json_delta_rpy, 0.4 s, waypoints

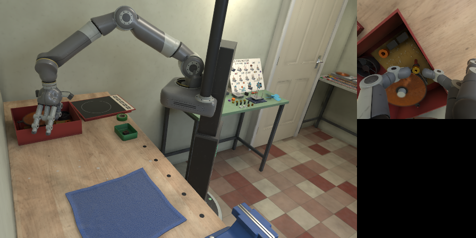R 608 380 956, -1 0 -100, -25 97 1, 25, tips 0 -25 158, 30 122 159, 0 23 160, -30 122 159. Base. Camera -201 1317 1615, 19 -87 -46, -96 -27 12

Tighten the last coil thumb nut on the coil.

{"arm": {"position": {"x": 0.1, "y": 0.2, "z": 17.8}, "rotation": {"roll": 0.0, "pitch": 0.0, "yaw": 1.5}, "grip": 0.30, "thumb": {"thumb_x": 0.0, "thumb_y": -12.1, "thumb_z": 1.1}, "index": {"index_x": 0.0, "index_y": 2.2, "index_z": -2.1}, "middle": {"middle_x": 0.0, "middle_y": 12.0, "middle_z": 1.0}, "ring": {"ring_x": 0.0, "ring_y": 2.5, "ring_z": -2.4}}, "base": {"forward": 0.2, "left": 0.0, "turn_left": 0.0}}
